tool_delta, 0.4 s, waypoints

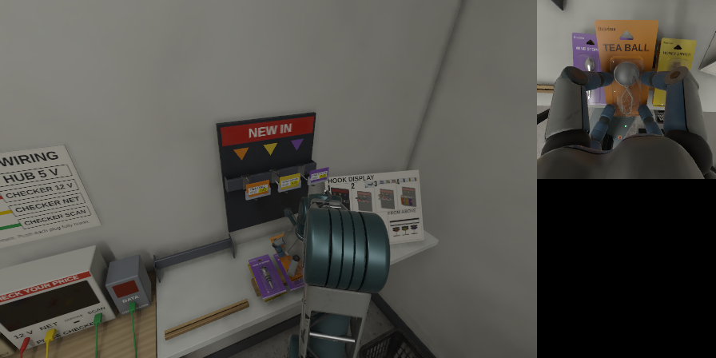R 85 613 536, -12 96 27, 93 20 -30, 67, tips 0 -43 156, 43 0 157, 0 44 157, -43 0 157. Base. Camera 728, 0 50 87, 100 0 0

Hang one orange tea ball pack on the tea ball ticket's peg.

R483458445540541502485t500520494i469500488m500470489r529500489 B500500500
